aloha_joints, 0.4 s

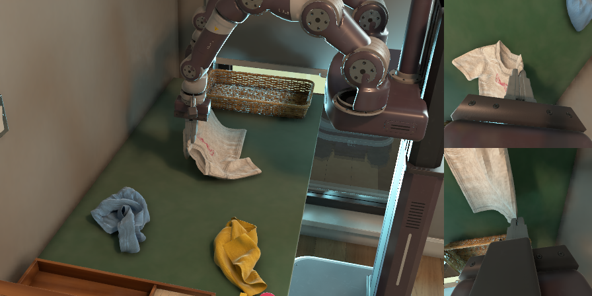R joints -6 52 15 70 -1 38 -88, 572 -138 954, 8 0 -100, 99 8 8, 2. L joints -6 48 19 83 -1 26 -79, 515 145 917, 5 0 -100, 100 8 5, 3. Torso joints 800. Base. Camera 117 1473 1744, 19 -83 -53, -97 -24 2
[-0.100, 0.840, 0.330, 1.453, -0.019, 0.462, -1.374, 0.03, -0.105, 0.906, 0.259, 1.227, -0.017, 0.669, -1.536, 0.03, 0.800, 0.000, 0.000, 0.000]

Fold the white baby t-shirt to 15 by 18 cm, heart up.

[-0.090, 0.755, 0.304, 1.481, -0.025, 0.512, -1.401, 0.01, -0.114, 0.755, 0.264, 1.323, -0.023, 0.660, -1.504, 0.04, 0.800, 0.000, 0.000, 0.000]
